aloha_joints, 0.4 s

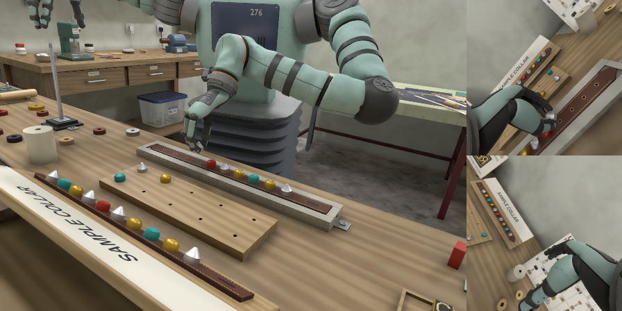R joints 90 98 -60 131 -123 87 -145, 441 -277 276, 0 0 -100, 100 0 0, 81, tips 13 -10 103, 18 89 104, 3 90 105. L joints 58 34 -59 124 66 -116 108, 423 24 61, 0 0 -100, -97 26 0, 12, tips 13 -26 105, 21 -51 106, 6 -51 105. Torso joints 228. Camera 981 290 299, -87 -30 -39, -34 94 6
[1.010, 0.594, -1.028, 2.171, 1.150, -2.027, 1.891, 0.15, 0.013, -0.026, 0.105, 0.021, -0.051, 0.106, 0.006, -0.051, 0.105, 1.569, 1.711, -1.049, 2.288, -2.149, 1.519, -2.537, 1.00, 0.013, -0.010, 0.103, 0.018, 0.089, 0.104, 0.003, 0.090, 0.105, 0.228]

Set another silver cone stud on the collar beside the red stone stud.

[0.982, 0.594, -1.047, 2.154, 1.092, -1.983, 1.862, 0.00, 0.014, -0.040, 0.101, 0.019, -0.044, 0.103, 0.005, -0.045, 0.103, 1.569, 1.711, -1.049, 2.288, -2.149, 1.519, -2.537, 1.00, 0.013, -0.010, 0.103, 0.018, 0.089, 0.104, 0.003, 0.090, 0.105, 0.228]
